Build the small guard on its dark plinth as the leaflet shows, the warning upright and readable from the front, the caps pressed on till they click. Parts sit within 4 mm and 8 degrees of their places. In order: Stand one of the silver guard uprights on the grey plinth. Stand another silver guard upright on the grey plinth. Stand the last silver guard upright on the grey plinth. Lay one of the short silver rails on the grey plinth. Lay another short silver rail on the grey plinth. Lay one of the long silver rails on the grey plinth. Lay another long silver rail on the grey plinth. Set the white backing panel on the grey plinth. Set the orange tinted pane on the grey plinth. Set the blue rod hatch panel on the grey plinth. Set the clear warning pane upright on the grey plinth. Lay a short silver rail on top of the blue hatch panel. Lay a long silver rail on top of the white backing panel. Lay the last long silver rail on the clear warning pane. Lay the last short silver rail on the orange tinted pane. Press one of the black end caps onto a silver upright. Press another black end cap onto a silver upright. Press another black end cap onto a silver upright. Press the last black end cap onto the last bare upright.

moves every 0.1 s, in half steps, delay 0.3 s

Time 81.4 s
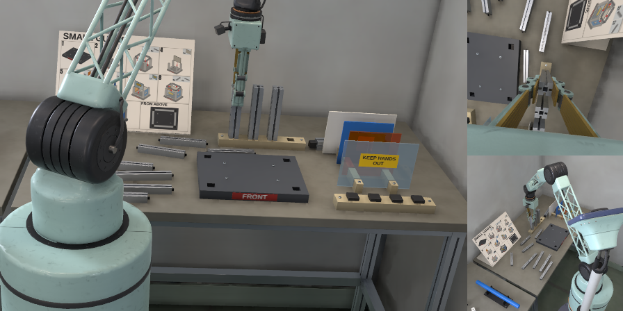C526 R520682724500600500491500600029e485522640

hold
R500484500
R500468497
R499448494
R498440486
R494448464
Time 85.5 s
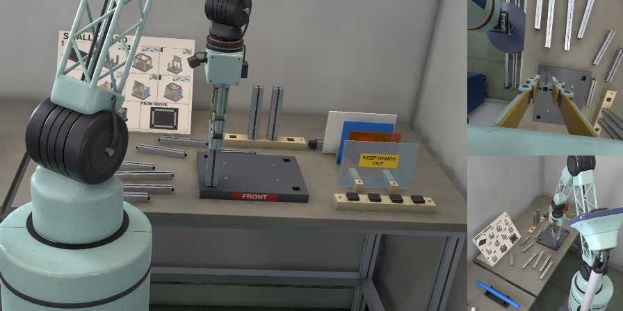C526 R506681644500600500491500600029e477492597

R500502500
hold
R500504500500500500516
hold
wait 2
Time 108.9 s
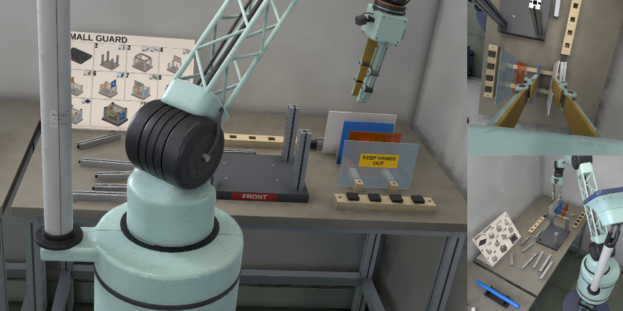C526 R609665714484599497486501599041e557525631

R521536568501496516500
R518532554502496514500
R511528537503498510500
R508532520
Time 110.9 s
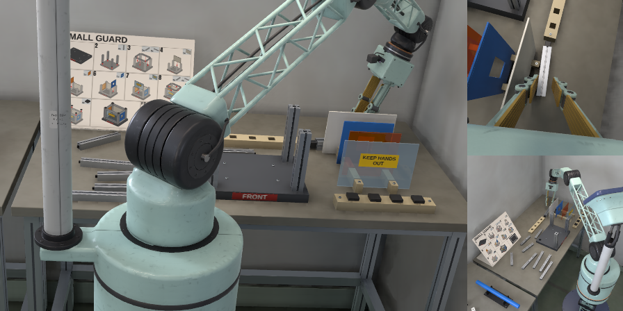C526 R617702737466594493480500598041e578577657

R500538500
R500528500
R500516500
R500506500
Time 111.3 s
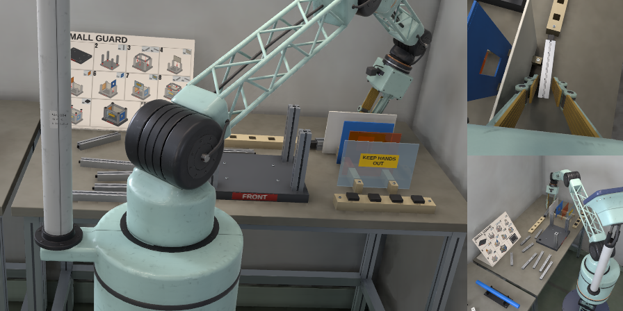C526 R617711736466594493480500598041e580581658

hold
hold
R500498500500500500460
hold
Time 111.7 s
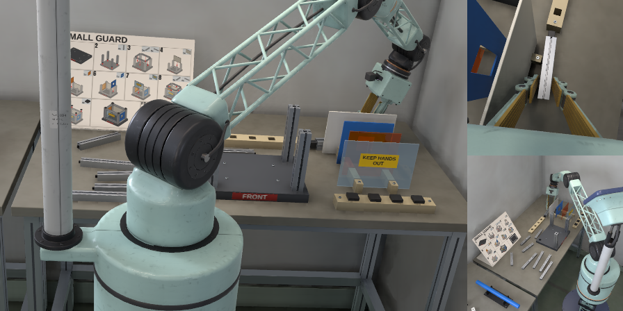C526 R617714736466594493480500598041e580583658

hold
hold
hold
hold
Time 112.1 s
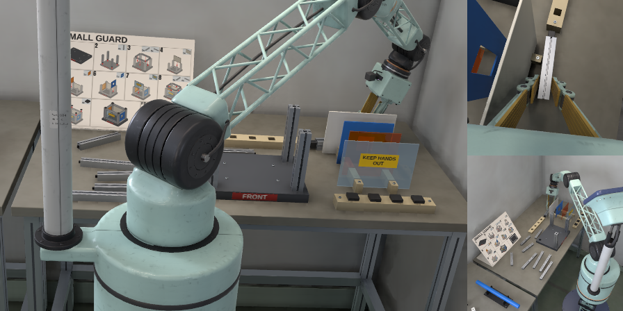C526 R617714736466594493480500598030e580583658

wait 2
R499488504
R500474507
R495454507501500496500
R491438506501500491500
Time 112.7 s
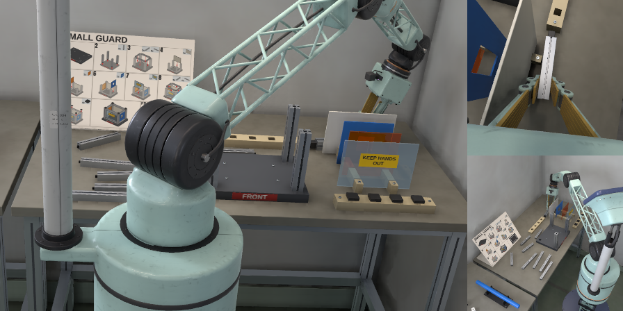C526 R617714736466594493480500598029e580583658

R482422505503500485500
R473416503502502480500
R461422497503502475500
R450432494502502472500
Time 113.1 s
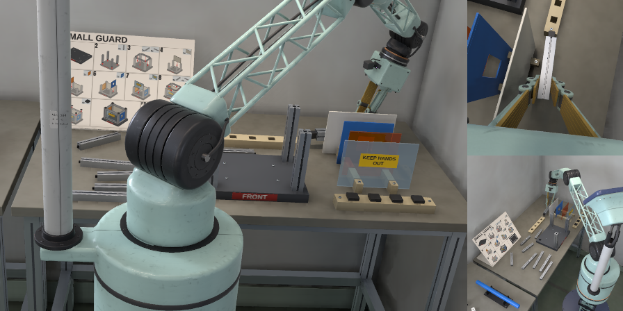C526 R616703738471595495480500598029e577576657

R441442490502502472500
R432448486502502470500
R424454483503502468500
R414454479502502465500
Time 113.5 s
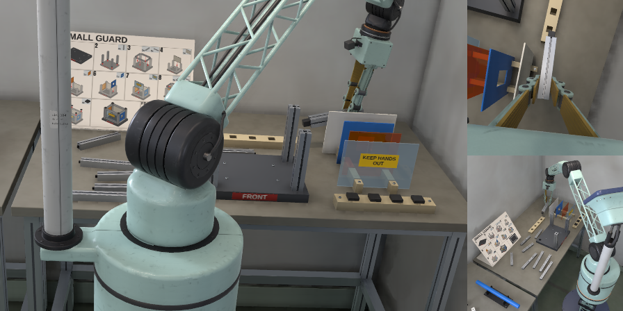C526 R607688737489599499483499598029e562550652

R411458477501502467500
R408460475500502466500
R412466472500504466500
R412470468500504468500
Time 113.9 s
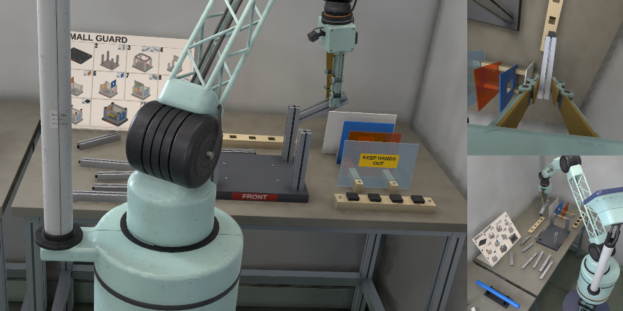C526 R590678733515599504484498599029e539527644

R412474465500504468500
R410476461500504468500
R408480460499504467500
R407486455497504469500
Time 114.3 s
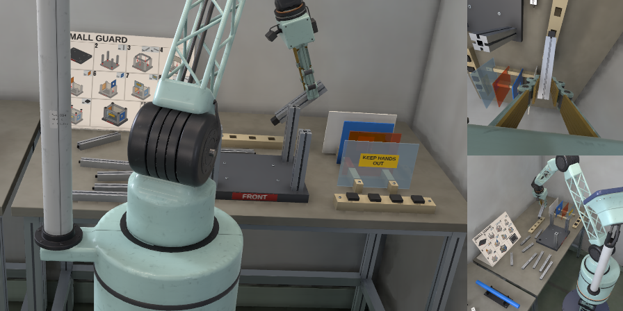C526 R571671726539592507486498599029e517513638

R407488452499506470500
R406490449500506468500
R406492449500504468500
R405494451499504470500
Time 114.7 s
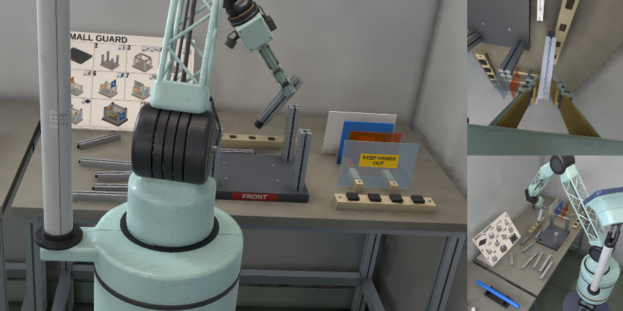C526 R551667717560579509487499599029e496508636

R406494449499506470500
R406494449499508467500
R406496449499508467500
R410504451499506470500
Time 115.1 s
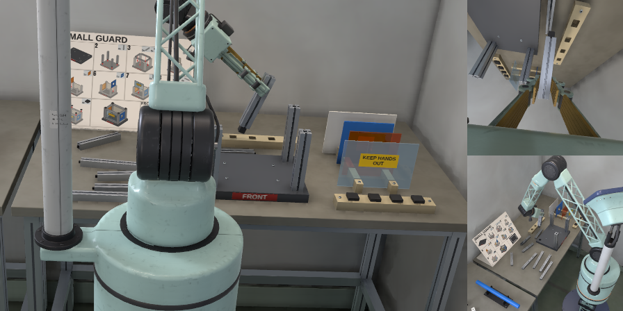C526 R531665705576564511488498599029e476509637

R416512453500504473500
R425522457498504479500
R435532460499506484500
R451536468500506490500
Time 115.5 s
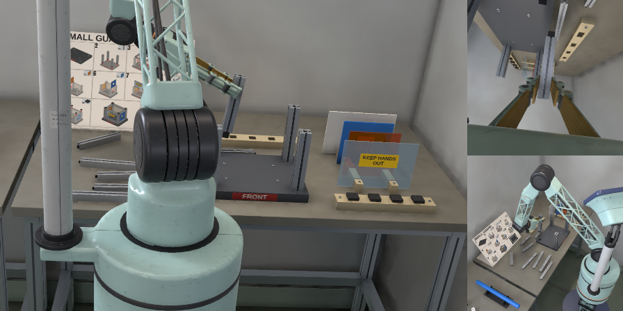C526 R511665694589545510490499599029e453516642

R468536480499504494500
R485526490
R495518497497502500500
R500508500
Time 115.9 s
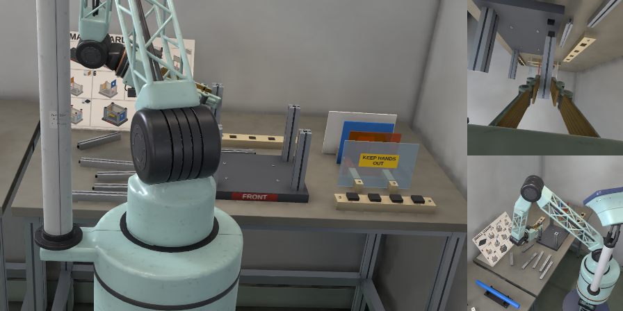C526 R499670687593536509491500600029e436528647

hold
R500500500
hold
hold
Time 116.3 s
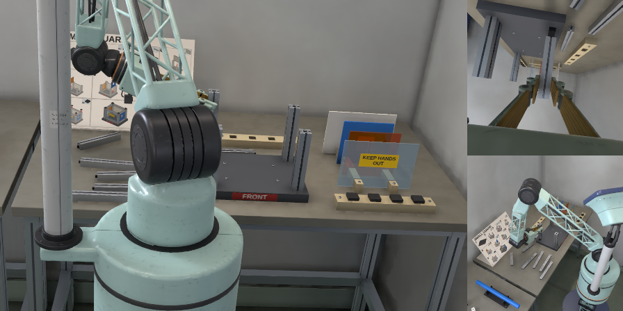C526 R497675686593535507492501600029e433532650

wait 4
R500506500501500498500
R498514499
R498518499
R500518500
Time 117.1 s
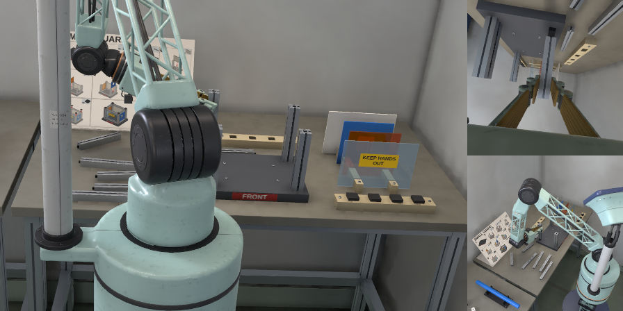C526 R497675686593535507492501600029e433532650

R500522500502500501500
R500526500
R500520500
R500512500
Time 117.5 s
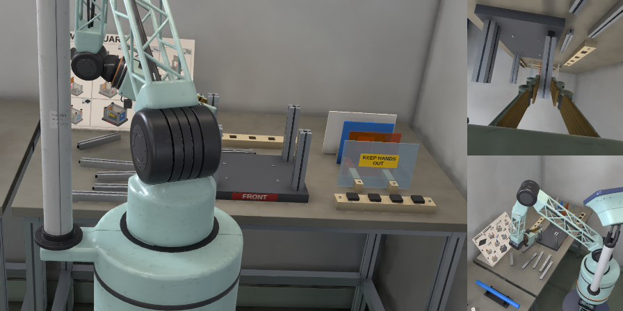C526 R497678686594534508492500600029e431535652

hold
hold
hold
hold
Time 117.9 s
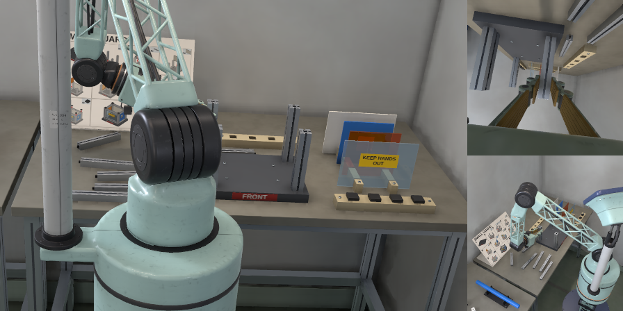C526 R497683686594535507492500600029e430538655

hold
hold
R497502500
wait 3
R500502500500500503516
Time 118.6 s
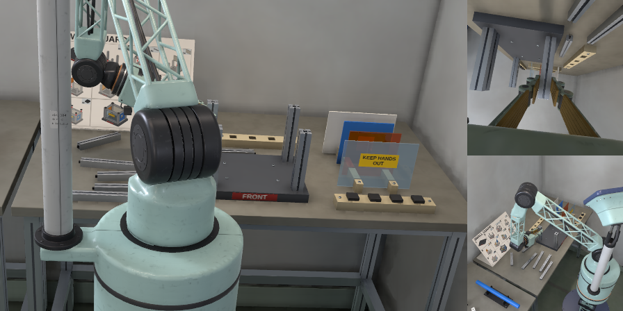C526 R497683686594534507492500600029e430539655

hold
hold
hold
hold
hold
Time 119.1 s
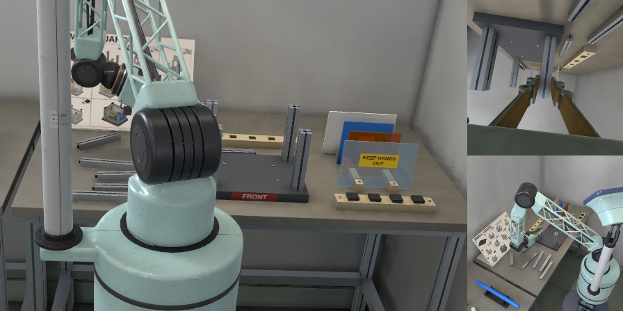C526 R497683686594534507492500600029e430539655

hold
hold
hold
hold
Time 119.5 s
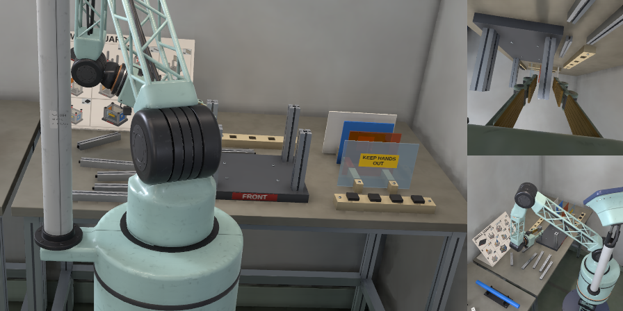C526 R497683686593535507492500600046e430539655

R486494500
R467488499
R450482502499500504500
R444482507498500510497
R451490517498502523500
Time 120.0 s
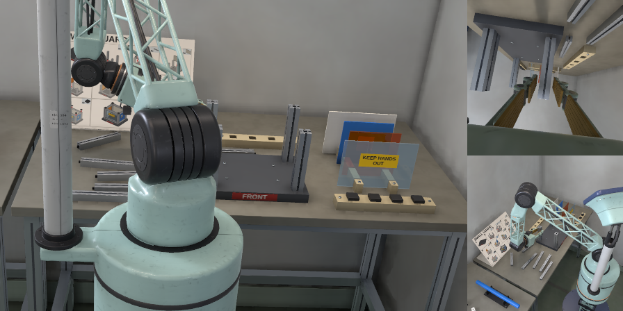C526 R496683686593535507492500600046e429538654

R459498530499504533496
R470502535497504539500
R475506539497502542500
R482508536499502540500
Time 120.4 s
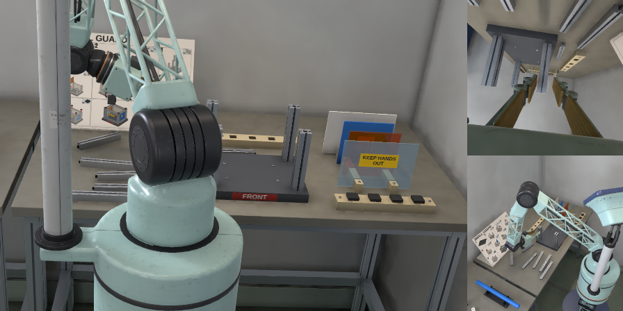C526 R485679687590543507492500600046e427532647

R484512537499502540496
R489516536500502542500
R495518535501502544500
R501520533499502543500
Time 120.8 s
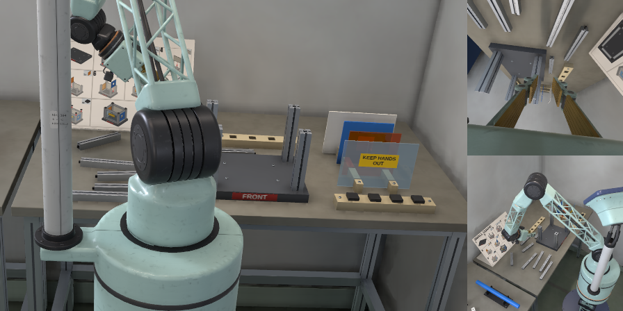C526 R479680695576565503495501600042e438521642

R504522532500500542497
R509526533502500543500
R513530531502502543500
R514532532502502543500
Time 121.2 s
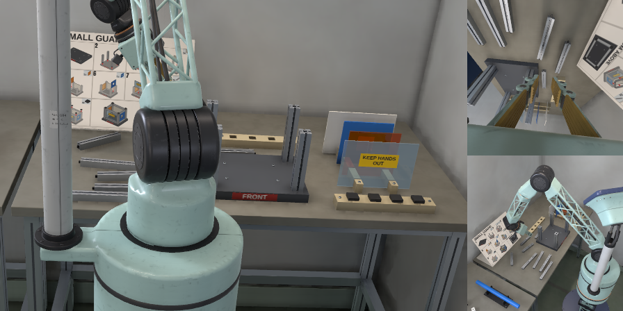C526 R477684702555584500498501600038e451515640

R513532531500502542496
R514534529500502542500
R515538530501502540500
R513542524503502531500
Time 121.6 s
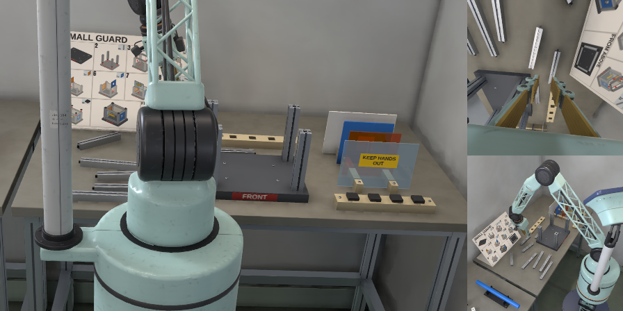C526 R479691709529596500499501600035e466513642

R508540513502502521500
R504532505
R502520501
R500508500503500502500
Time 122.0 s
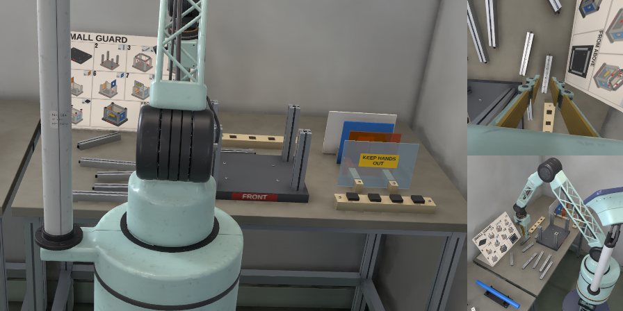C526 R482698715505600499500501600031e480517648

hold
hold
R498500499
hold
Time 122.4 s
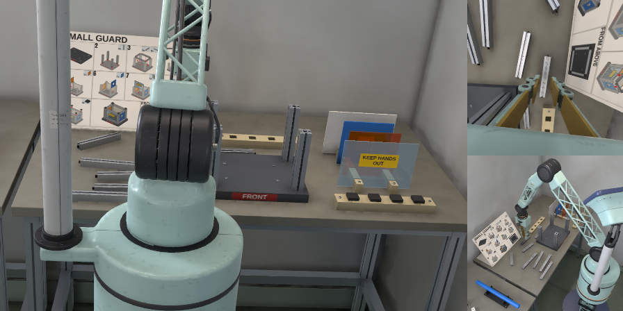C526 R482703716500600499500501600031e483520651

hold
R500510500
R498522499
R498536499
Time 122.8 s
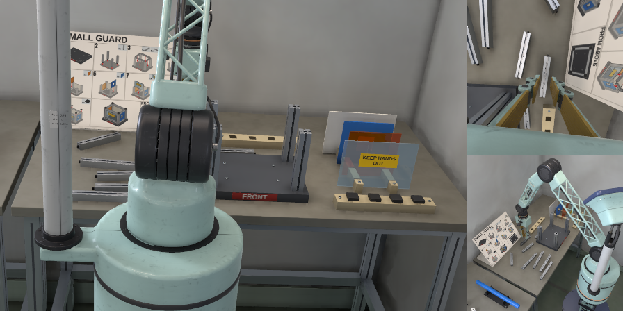C526 R482703716500600500501500600031e483520651

R498542499
R498538499
R500528500
R500518500
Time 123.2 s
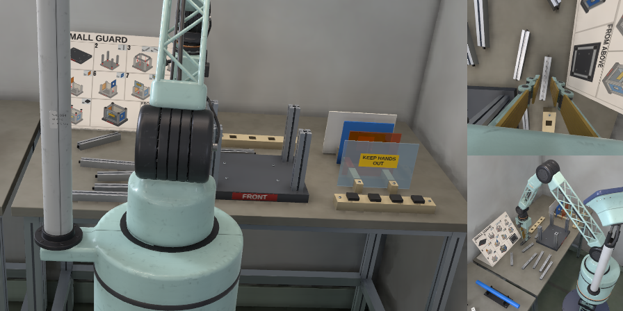C526 R482709715500600500501500600031e483523653

R500510500
hold
R500500500
hold
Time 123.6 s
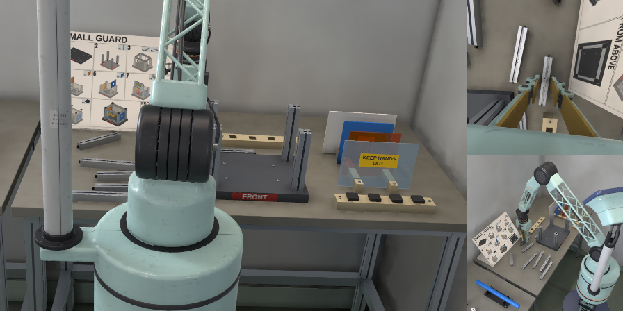C526 R482714715500600500501500600031e483527657

R500500500500500500469
hold
hold
hold
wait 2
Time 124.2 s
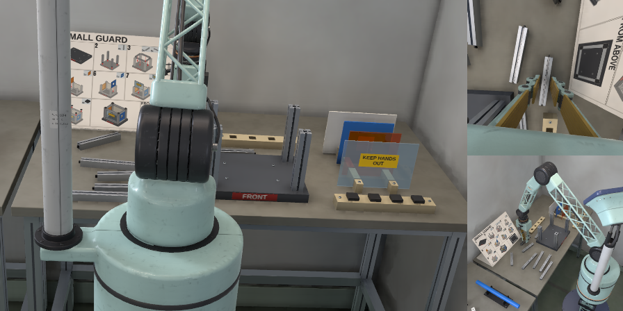C526 R482714715500600500501500600031e483527658

hold
hold
R501482498
R505462496500502500500
R520438489500510500500
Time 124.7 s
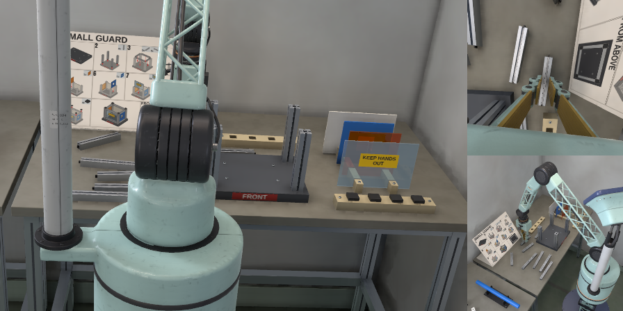C526 R482714715500600500501500600019e483527658

R537428479500520500500
R555428467497530500500
R566438461497536500500
R572448460497536500500
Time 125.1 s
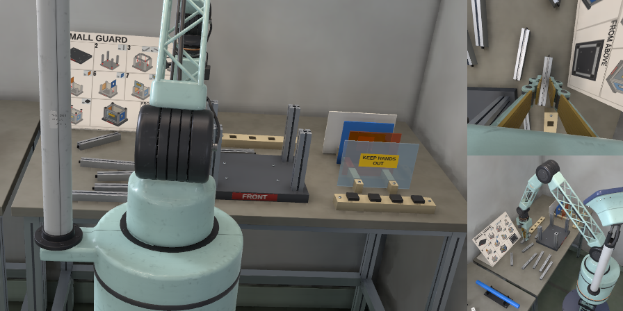C526 R483707714500600501504499600019e484522652

R571448457497538500500
R570448459497538498500
R571450457497538498500
R571452457497538498500
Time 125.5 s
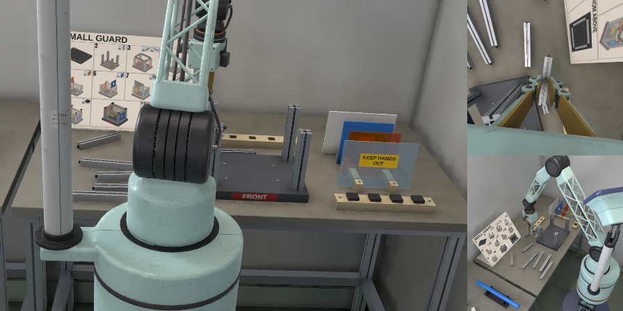C526 R497693707499600501528499596019e493511640

R570452459496538499500
R570454459496538499500
R573456458498538499500
R573460458498538499500
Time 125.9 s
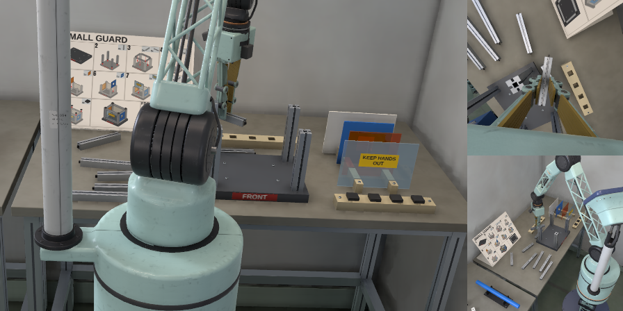C526 R512682698498600502555499584019e501502627

R570464459498538499500
R570468459498538499500
R570468459498538499500
R570472459498538499500
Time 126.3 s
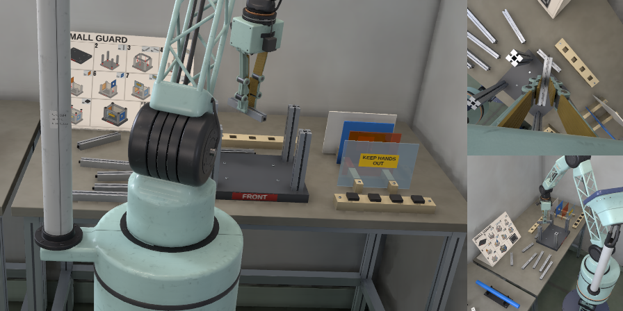C526 R528672689497600503576500565019e508496615

R572474460498538499500
R570474459500538497500
R568476462500536497500
R556480469500530497500
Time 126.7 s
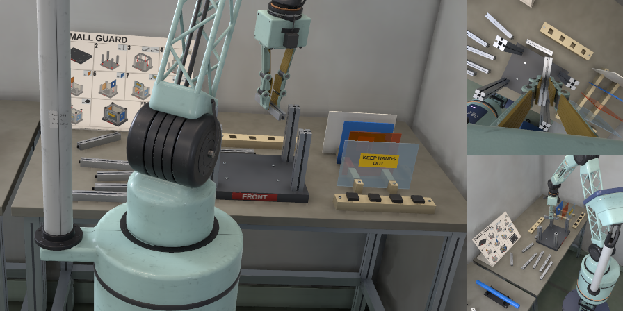C526 R543665680497600504591501541019e514492605

R540490477500522497500
R525506486498514496500
R516518491497508498500
R508520499
